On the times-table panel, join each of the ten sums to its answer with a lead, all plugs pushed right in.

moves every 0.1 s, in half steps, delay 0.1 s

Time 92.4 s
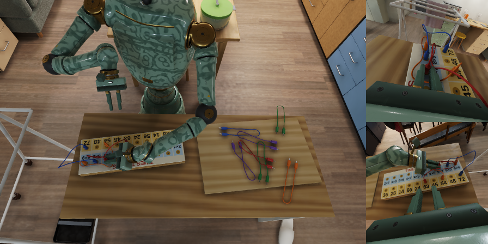C562 R439694366510570430401499485025e368683415 L425730323411546499499500600013e534691362

hold
L504514499
L504502499501500494513
L502500500
hold
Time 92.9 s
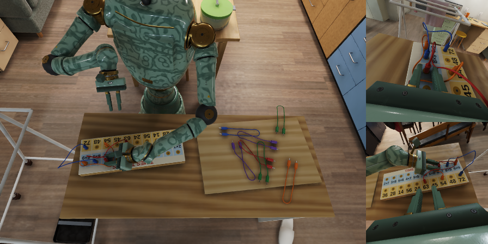C562 R439694365510571430401499485025e368683415 L426730323412548500499500600025e534690361

hold
hold
hold
hold
hold
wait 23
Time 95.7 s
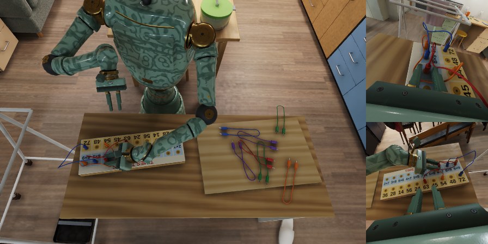C562 R439694365510570430401499485025e368683415 L426730323413549500499500600025e534690361

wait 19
L502498502
L511490502
L518482501500500502500
L523476502
L525470502501500504500
L527454501
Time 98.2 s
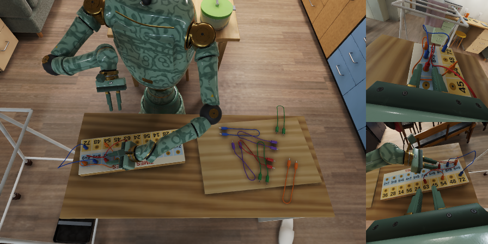C562 R439694365510570430401499485025e368683415 L430725323412547500499499600025e540688361

L533438502
L543420500500494498500
L551412501501486492500
L561430499503472481500
L569454498505458473500e555428500
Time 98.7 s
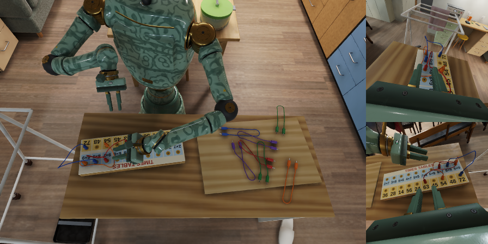C562 R439694365510570430401499485025e368683415 L444705322416554489487500599025e555673359

L573470497509450470500
L576480494513444469500
L577484490517440469500
L577488490521438468500
L576494492525438469500
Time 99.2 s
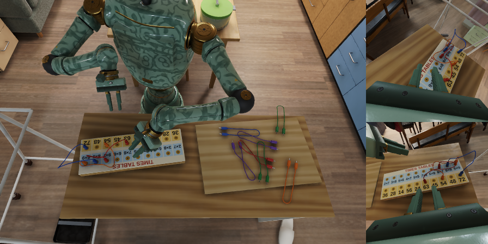C562 R439694365510570430401499485025e368683415 L465700320450577461437499578025e563659359

L574496493528440473500
L576498492530440476500
L576500494533440480500
L576500494534440484500
L576500492534438488500
